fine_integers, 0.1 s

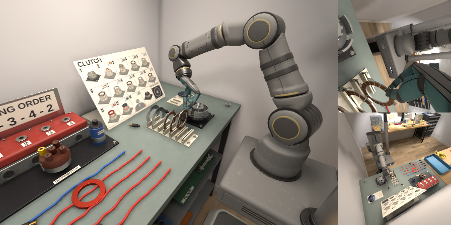R 392 6 127, 1 49 -87, -100 1 0, 0, tips 13 33 104, 14 43 105, 6 37 57. Base. Camera 121 536 452, 48 -72 -51, -82 -57 3
39240,622,12673,-19159,19412,5031,0,1284,3260,10439,1404,4349,10496,567,3704,5651,0,0,0

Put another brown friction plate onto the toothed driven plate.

39236,644,12694,-19156,19407,5054,0,1328,3939,10233,1512,3776,10308,565,3703,5544,3,-4,0
